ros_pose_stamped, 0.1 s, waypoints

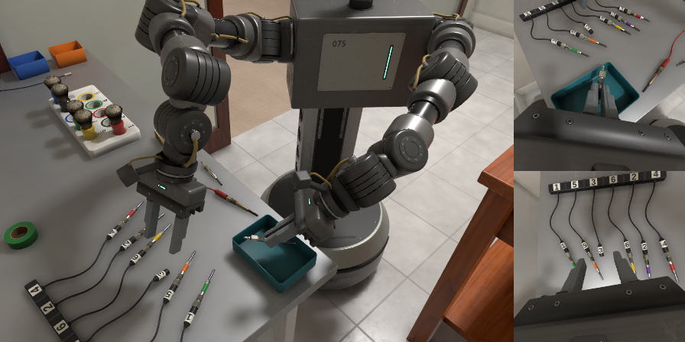R 674 -460 96, 34 -25 -91, -59 -81 0, 50. L 645 -266 53, 4 -75 -66, -99 8 -15, 7. Camera 1113 -308 645, -74 2 -67, 3 100 0
right_pose: {position: {x: 0.6736, y: -0.4604, z: 0.0963}, orientation: {x: 0.928, y: -0.303, z: 0.207, w: 0.065}}
right_gripper: {position: 0.0501}
left_pose: {position: {x: 0.6451, y: -0.2656, z: 0.0528}, orientation: {x: 0.597, y: -0.689, z: 0.325, w: 0.253}}
left_gripper: {position: 0.0069}

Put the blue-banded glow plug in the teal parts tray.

right_pose: {position: {x: 0.6736, y: -0.4597, z: 0.0953}, orientation: {x: 0.928, y: -0.303, z: 0.206, w: 0.065}}
left_pose: {position: {x: 0.6450, y: -0.2658, z: 0.0378}, orientation: {x: 0.597, y: -0.688, z: 0.325, w: 0.253}}
left_gripper: {position: 0.0004}
